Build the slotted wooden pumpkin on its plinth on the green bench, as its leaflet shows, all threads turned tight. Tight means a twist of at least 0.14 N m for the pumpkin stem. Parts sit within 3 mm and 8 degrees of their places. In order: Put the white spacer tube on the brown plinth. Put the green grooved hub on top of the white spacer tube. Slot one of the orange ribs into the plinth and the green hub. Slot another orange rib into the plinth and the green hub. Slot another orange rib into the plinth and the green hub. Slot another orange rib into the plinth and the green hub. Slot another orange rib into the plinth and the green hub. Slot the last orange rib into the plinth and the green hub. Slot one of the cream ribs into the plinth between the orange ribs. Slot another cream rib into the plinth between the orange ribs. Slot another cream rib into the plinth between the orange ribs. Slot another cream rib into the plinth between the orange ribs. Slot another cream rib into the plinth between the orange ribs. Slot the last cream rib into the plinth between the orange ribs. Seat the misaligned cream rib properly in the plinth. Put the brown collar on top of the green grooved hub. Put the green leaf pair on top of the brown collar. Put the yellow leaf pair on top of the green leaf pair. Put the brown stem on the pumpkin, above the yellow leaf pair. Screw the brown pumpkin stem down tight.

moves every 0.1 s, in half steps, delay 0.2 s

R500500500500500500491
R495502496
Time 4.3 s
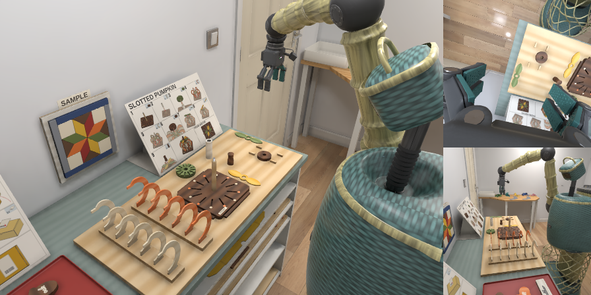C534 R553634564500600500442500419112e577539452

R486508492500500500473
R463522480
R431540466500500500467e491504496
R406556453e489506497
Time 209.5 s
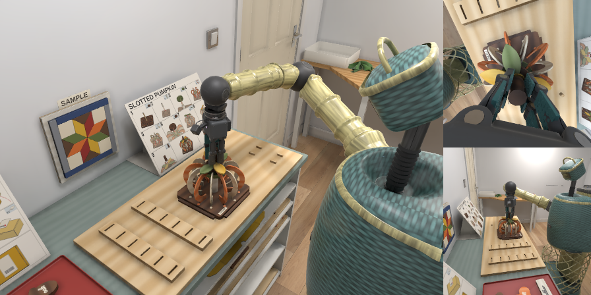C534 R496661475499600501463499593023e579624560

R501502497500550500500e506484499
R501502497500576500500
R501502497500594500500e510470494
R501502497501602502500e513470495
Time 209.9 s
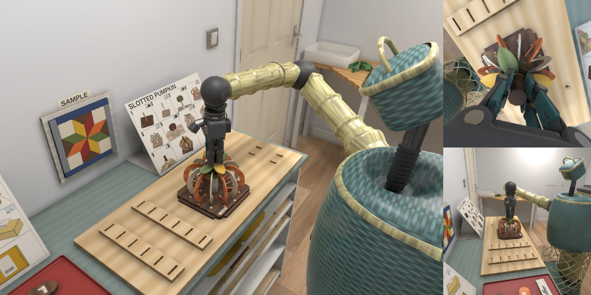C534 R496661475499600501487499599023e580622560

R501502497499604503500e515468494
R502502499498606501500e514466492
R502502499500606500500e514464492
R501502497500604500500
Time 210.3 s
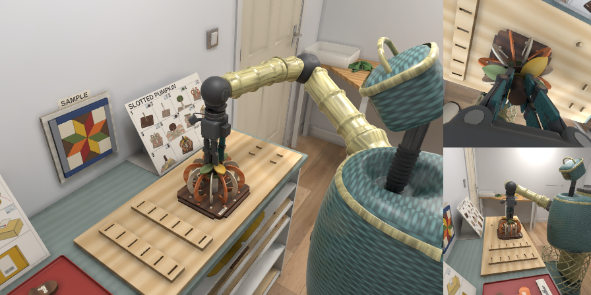C534 R496661475499600501560499580023e582615559

R501502497498604501500e515464489
R502502499499606503500e513470490
R502502499499604503500
R502502499498604501500e514460485
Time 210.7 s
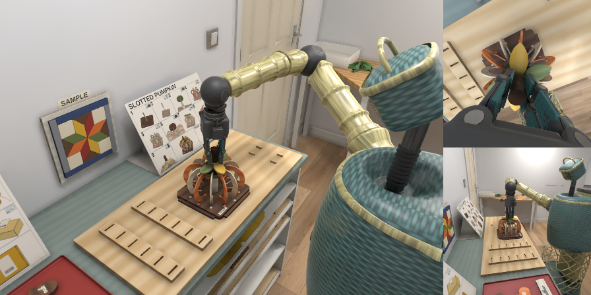C534 R496661475499600502599500513023e585606556

R502502499498604501500e514462485
R502502499498606501500e515460482
R502502499500608500500e514458480
R501502497501610502500e513458479
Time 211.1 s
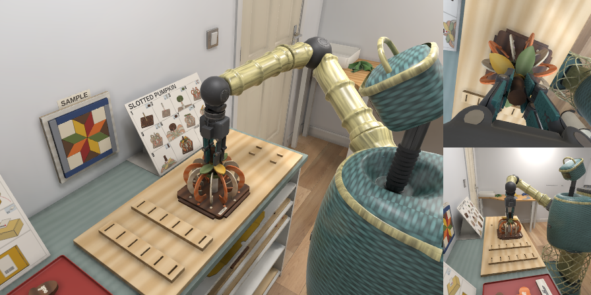C534 R496661475499600501579501439023e588598553

R501502497501610502500
R501502497499610503500e514452473
R501502497499610503500
R501502497498610501500e513450467
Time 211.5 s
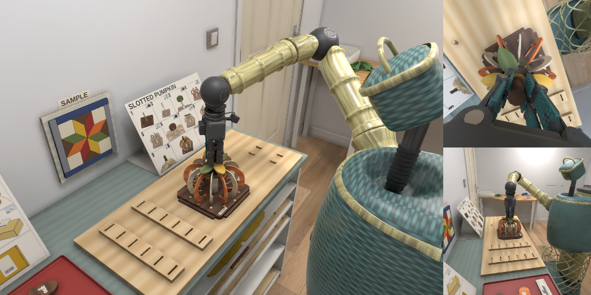C534 R496661476499600502508502400023e591588548

R501502497500610500500e512452465
R501502497500608500500
R501502497498608501500e513448458
R501502497499610503500e513448455
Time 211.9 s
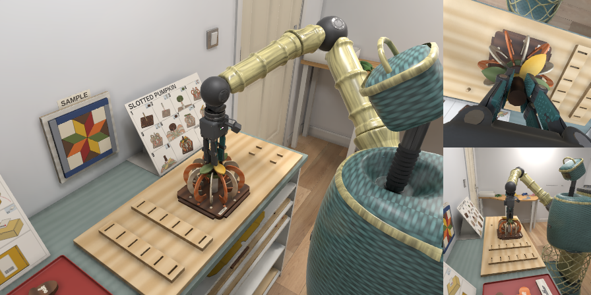C534 R496661476499600501432501427023e594578541

R501502497501610502500e511444447
R501502497500600500500
R501502497500578500500e507460457
R501502497501550502513
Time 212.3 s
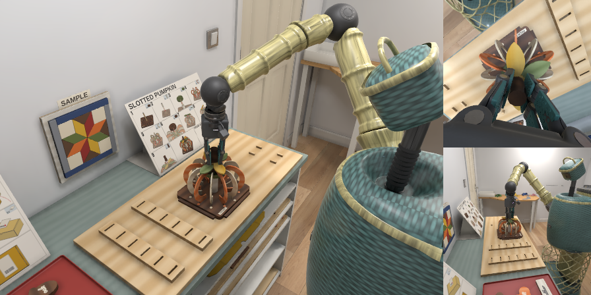C534 R496661476499600502400499500023e596566531

R501502497500524500500
R501502497500506500500
hold
hold
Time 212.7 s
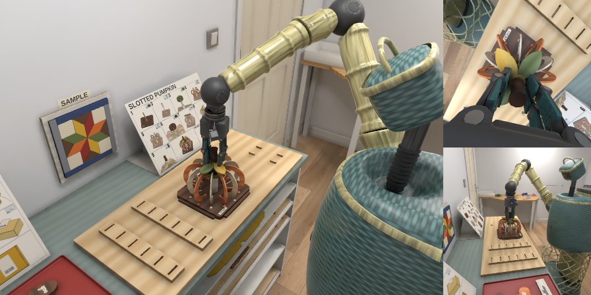C534 R497661475500600501405499531036e597560524

hold
hold
R500500500500476500500
R500500500500448500500e496528533
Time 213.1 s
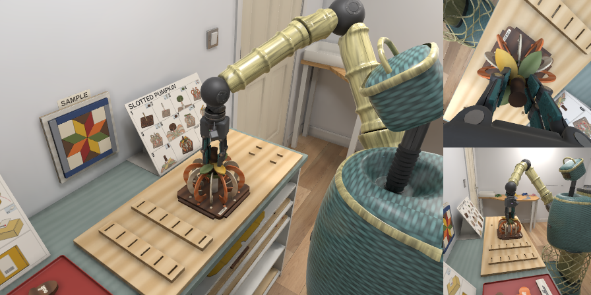C534 R497661475499600501405499531036e597560524

R500500500500422500500e492544549
R500500500502400499500e488554555
R500500500502390499500
R499502498501390497500e486558548
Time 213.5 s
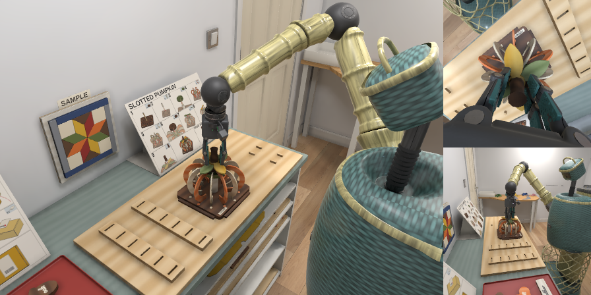C534 R497661475499600501401499485036e597565530

R499500498501390497500
R500502500502392499500e486554540
R500500500500394500500
R500500500499394498500e485550534
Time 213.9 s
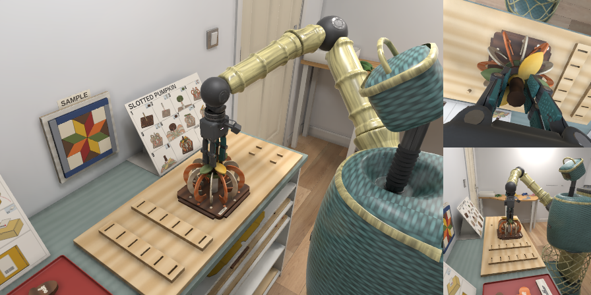C534 R496661475499600502446501416036e594577540

R500500500501394497500e483550531
R500502500502394499500
R499502498502392499500e486546524
R501500497502392499500
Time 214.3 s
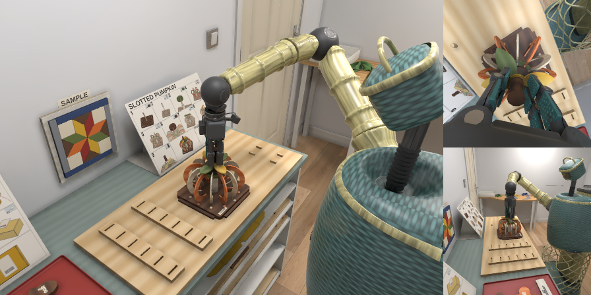C534 R497661476499600501524502403036e591588548

R500502500501394497500e487544521
R500500500501394497500e484546521
R500500500500394500500
R499500498500394500500e488540516
